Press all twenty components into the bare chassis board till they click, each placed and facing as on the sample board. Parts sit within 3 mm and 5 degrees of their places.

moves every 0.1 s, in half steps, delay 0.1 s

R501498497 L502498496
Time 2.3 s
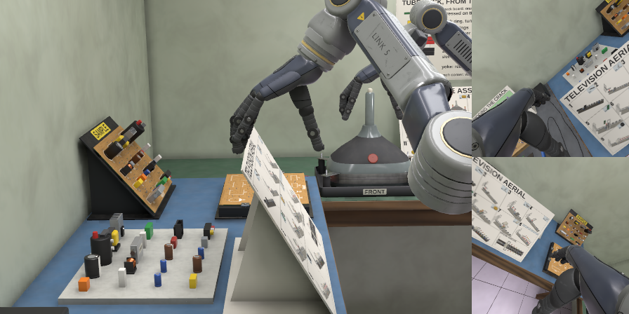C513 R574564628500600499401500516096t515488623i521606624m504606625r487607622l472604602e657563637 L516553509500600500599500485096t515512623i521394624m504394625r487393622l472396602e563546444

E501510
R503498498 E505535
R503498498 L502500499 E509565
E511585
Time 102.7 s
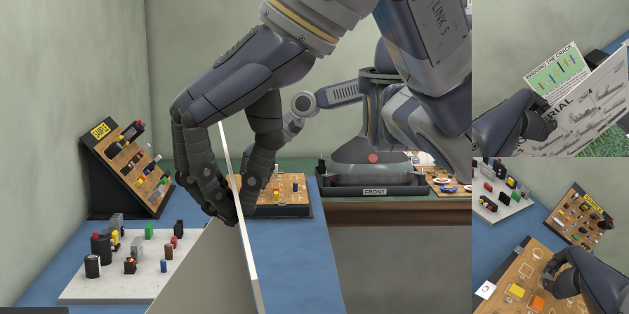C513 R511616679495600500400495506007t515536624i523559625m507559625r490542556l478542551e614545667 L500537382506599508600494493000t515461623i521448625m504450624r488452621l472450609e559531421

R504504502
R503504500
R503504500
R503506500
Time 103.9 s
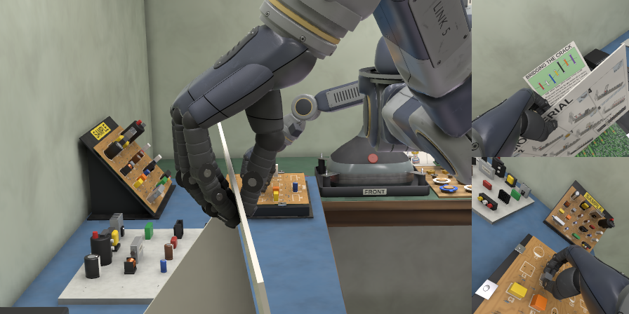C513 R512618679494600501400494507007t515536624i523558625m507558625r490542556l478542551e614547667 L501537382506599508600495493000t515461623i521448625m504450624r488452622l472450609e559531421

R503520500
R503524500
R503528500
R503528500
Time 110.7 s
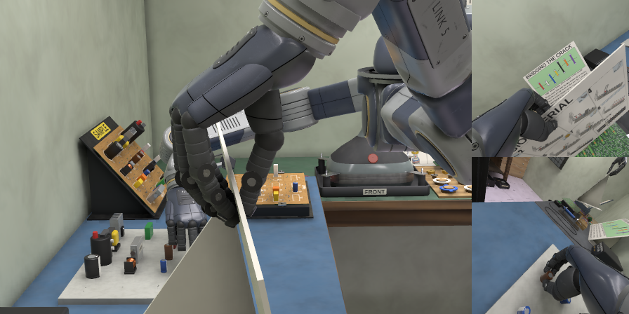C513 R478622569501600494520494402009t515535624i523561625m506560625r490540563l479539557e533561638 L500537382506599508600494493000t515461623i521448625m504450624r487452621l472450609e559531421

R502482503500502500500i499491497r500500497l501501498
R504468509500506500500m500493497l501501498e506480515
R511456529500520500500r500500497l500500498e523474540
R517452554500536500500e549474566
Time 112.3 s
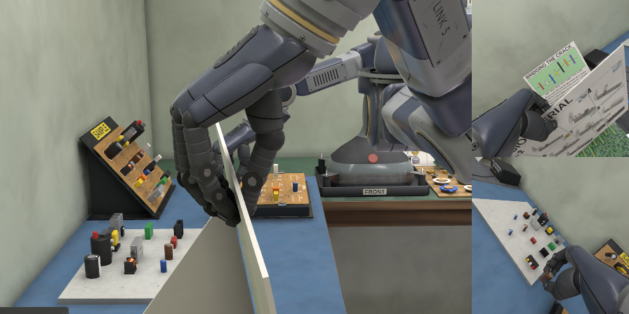C513 R496601637494600499402494483009t514536624i524560625m506559625r490542556l478542551e594528670 L501537382506599508600494493000t515461624i521448624m502451623r487452621l472450609e559531421

R527496604500570500500
R530498604499572498500
R530500604500572500500
R528502605500572500500e513514501 Lm501510494
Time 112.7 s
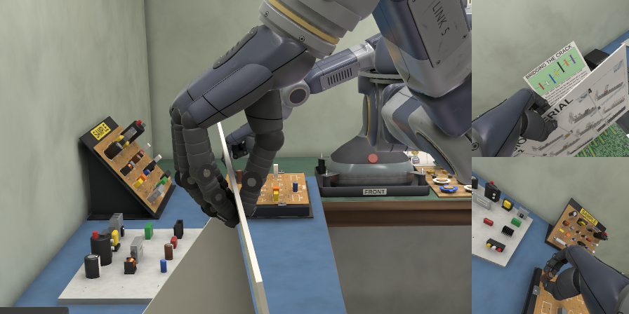C513 R502601660495600502407494536009t514536624i524560625m506559625r490542556l478542551e602526669 L501537382506599508600494493000t515461624i521448624m504450624r488452621l472450609e559531421

R525506605500572500500e500514503
R527510604502572499500t503515495i498490497r500501500e491516504
R527514601502570499500e482520506
R526516595500566500500e477520506
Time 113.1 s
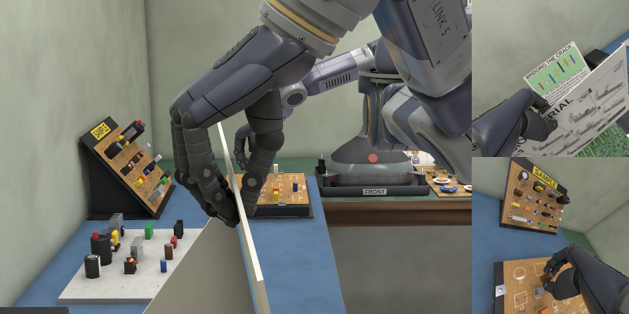C513 R508603682497600505438494578009t515536624i524560625m506559625r490543556l478542551e601530669 L500537382506599508600494493000t515461624i521449624m507450624r488452621l472450609e559531421

R523520584500558500500e472518505
R519526572500550500500e469522505
R515532556500540500500e473522504
R512534541500528500500
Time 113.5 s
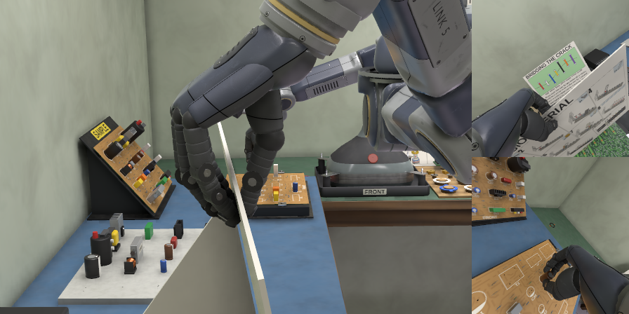C513 R512609698498600505472495596009t515535624i524560626m506559625r490543556l478542551e596534670 L501537382506599508600494493000t515461624i521449624m507450624r488452621l472450609e559531421

R507530524502516499500
R504524509
R504514502 Lt502466482i498524486m498511494
R503504500500500500500
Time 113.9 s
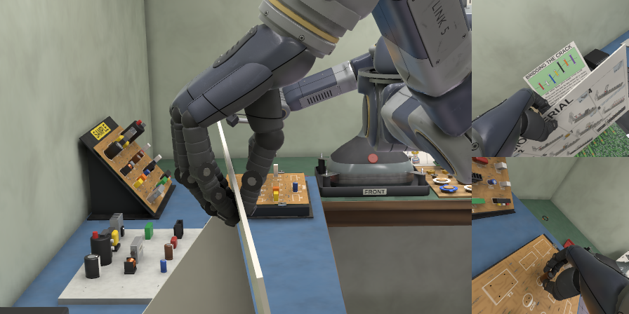C513 R513614701499600506479494598009t515535624i524560626m506559625r490543556l478542551e594538671 L500537382506599508600494493000t515461624i521449624m507450624r488452621l472450609e559531421

hold
Lm497512493
R502500499500502500500
R503504498501506504500
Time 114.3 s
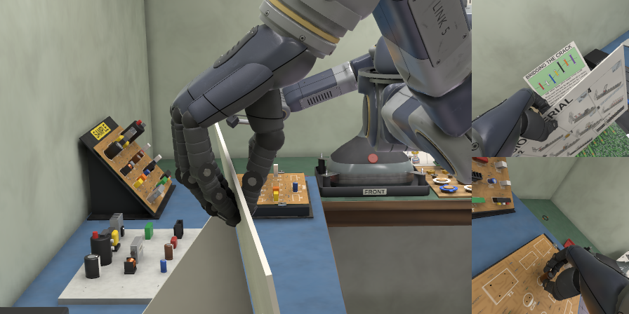C513 R513614701499600506480494598009t515535624i524560626m506559625r490543556l478542551e593538671 L501537382506599508600494493000t515461624i520448624m505450624r488453621l472450609e559531421

R505506497503510508500 Lm500509495
R506504498
R503504500502502503500
R503506500
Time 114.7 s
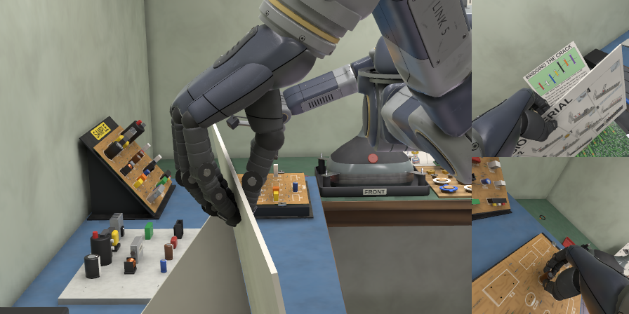C513 R513615701496600508484491598009t515535624i524560626m506559625r490543556l478542551e594539671 L501537382506599508600494493000t515461624i520448624m504450624r488453621l472450609e559531421

R503506500
R501506502
R501508502t502515495i498489496
hold
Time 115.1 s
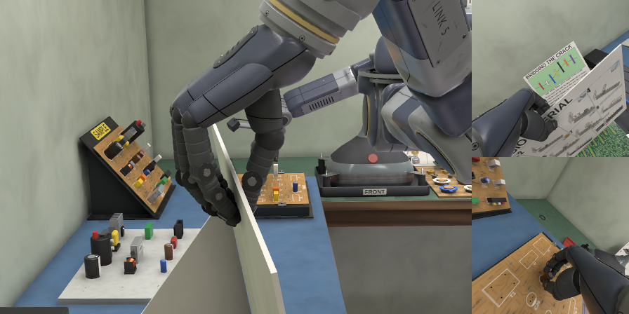C513 R513616701495600508484491598009t515535624i524560625m506559625r490543556l478542551e594540671 L501537382506599508600494493000t515461624i520448624m504450624r488453621l472450609e559531421

hold
hold
R503510500
R503516500
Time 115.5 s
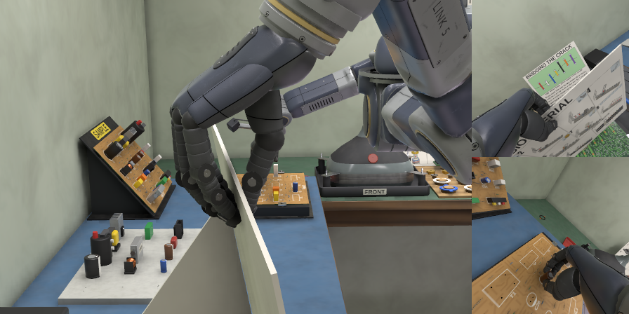C513 R513616701495600509484491598009t514535624i524560625m506559625r490543556l478542551e594541671 L501537382506599508600494493000t515461624i520448624m504450624r488453621l472450609e559531421

R503520500
R503524500
R503526500
R503526500t503516494i498493497
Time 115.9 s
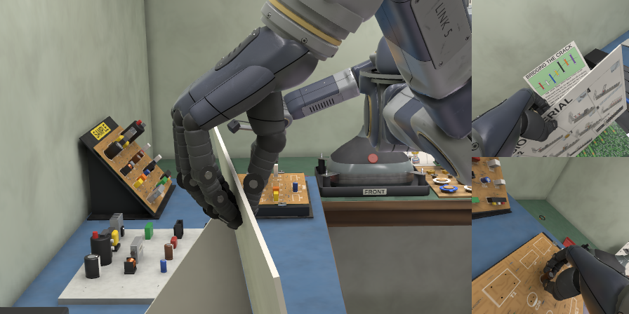C513 R513617701495599509485490598008t514536624i524559625m506559624r490543556l478542551e594542671 L501538381506599509600495493000t515461624i520448624m504450624r488453621l472450609e559531421

hold
hold
Lr501503499
R501524502
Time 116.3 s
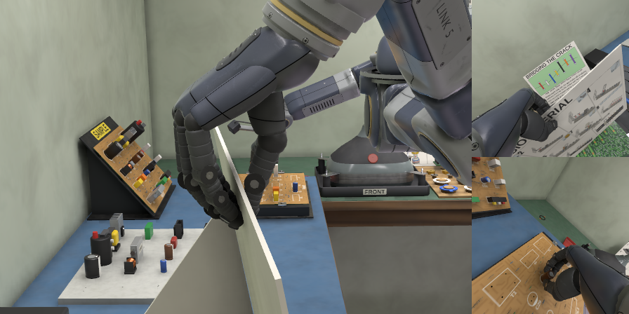C513 R513617701495599509484490598008t514536623i524561625m506559624r490543556l478542551e594542671 L501538381506599509600495493000t515461624i520448624m504450624r488453621l472450609e559531421

R501522502
R501514502e496494501
R501506502
R501500502
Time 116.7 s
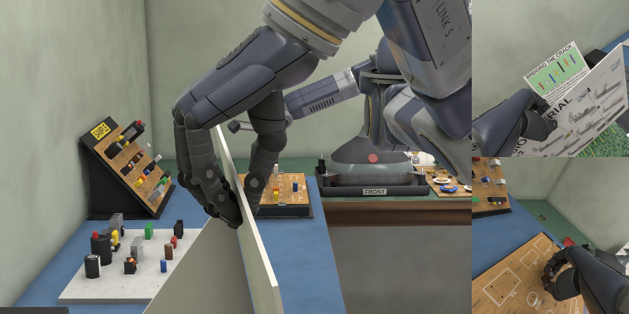C513 R513617701495600509484491598008t514536623i524561625m506559624r490543556l478542551e593540671 L501537382506599508600495493000t515461624i520448624m504450624r488452622l472450609e559531421

R501496502
R501494502
R503494500
R503494500500500500500
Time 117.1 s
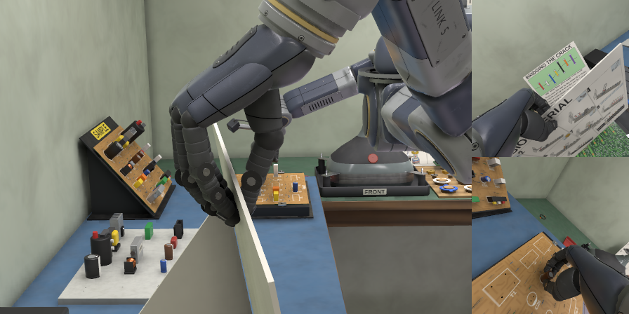C513 R513617701496600508484492598009t514536623i524561625m506559625r490543556l478542551e594540671 L500537382506599508600494493000t515461624i520448624m504450624r488452622l472450609e559531421

hold
R501494502
hold
Rt502512496i499493498m500494497
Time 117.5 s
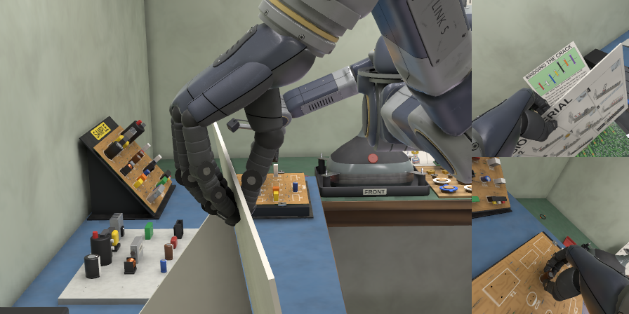C513 R513617701496600508484492598009t514536623i524561625m506559625r490543556l478542551e594540671 L501537382506599508600494493000t515461624i520448624m504450624r488452622l472450609e559531421

R501496502t501504499i500498499m500498499
R502498499t500499500i500501500m500501500
R502500499t500498500i500503500m500503500
Rt500498500i500504500m500504500
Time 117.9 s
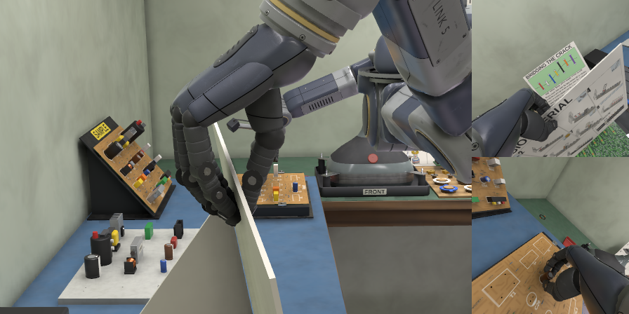C513 R513616701496600508485491598013t514534624i524562625m506561625r490543556l478542551e594540671 L501537382506599508600494493000t515461624i520448624m504450624r488452622l472450609e559531421

Rt500497500i500504500m500504500
Rt500495500m500505500r500498503l501498502
R503502500t501495500r500499503l500499503
Ri499501500r500498506l501498506
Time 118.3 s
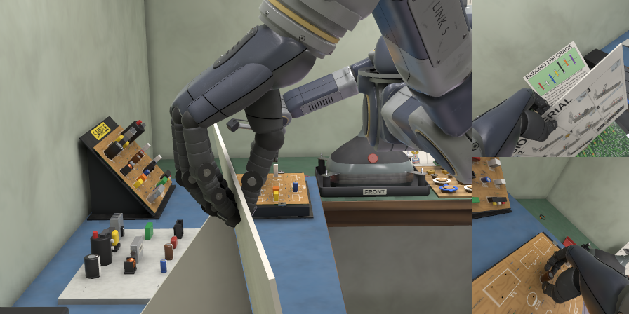C513 R513617701496600508485491598022t514529624i524566625m506566625r490542558l478541553e594540671 L500537382506599508600494493000t515461624i520448624m504450624r488452622l472450609e559531421

Rl500499504
hold
R503492500r500500502l500500502
R503476500r500500502
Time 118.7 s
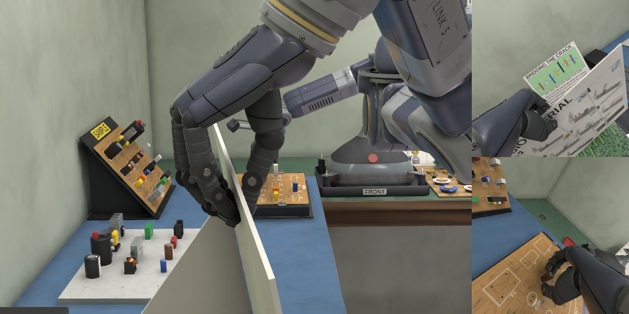C513 R513616701496600508484492598024t515528624i523567625m506567625r490541563l478539557e594540671 L501537382506599508600494493000t515461624i520448624m504450624r488452622l472450609e559531421

R494458492500496500500r500500502
R484442477500488500500r500500502l501500501e496464498
R466438455500478500500t500501500e490460497
R446448431499466498500t500506499i500497499m500497499r500500499e480466497
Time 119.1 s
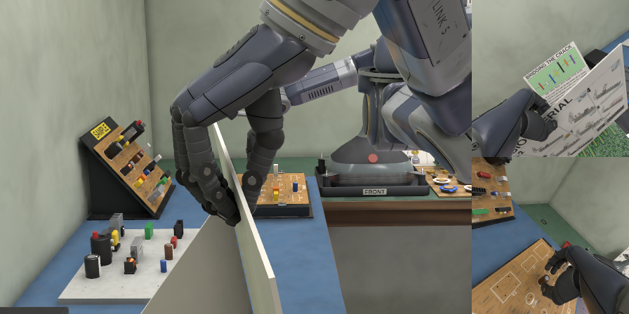C513 R509605696495600508476491597024t515528624i523567625m506567625r490541565l479539559e594533670 L501537382506599508600495493000t515461624i520448624m504450624r488452622l472450609e559531421

R430464412499456498500t500501500i500499500m500499500r500500501e466480497
R423478405499452498500t501506499i500497500m500496499r500500499l500500499e456488497
R422490404499452498500t500497501i500501501m501501501r500500501l500500501e452500498
R423498402497452500500e448506495
